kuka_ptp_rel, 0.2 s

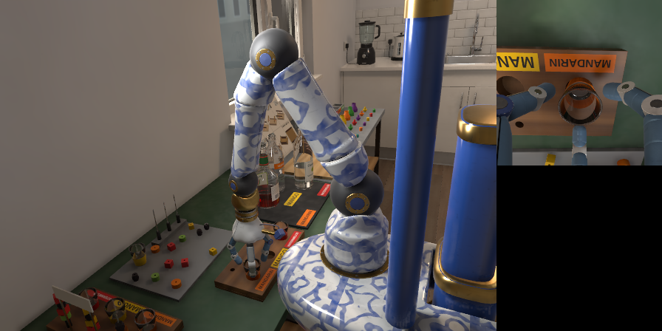R joints -16 22 -13 144 20 14 -78, 335 20 67, 1 0 -100, 47 88 1, 61, tips 0 -39 147, 33 19 147, -33 20 146. Torso joints 535. Base. Camera -103 709 707, 48 -79 -39, -87 -48 -9

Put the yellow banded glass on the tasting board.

PTP_REL {A1 -3.89, A2 -2.72, A3 -4.05, A4 -2.77, A5 -3.55, A6 5.77, A7 3.76}
GRIP(61.6)
